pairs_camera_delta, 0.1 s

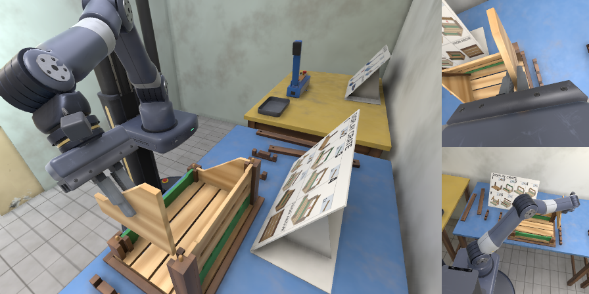R -145 96 349, 49 84 24, -50 50 -71, 9. Base. Camera 1293, -3 -83 -56

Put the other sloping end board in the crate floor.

position x=+0 y=+5 z=+3 rotation rx=-0.1 ry=+0.0 rz=+0.0 grip=-9 | base forward=+0 left=+0 turn_left=+0.0
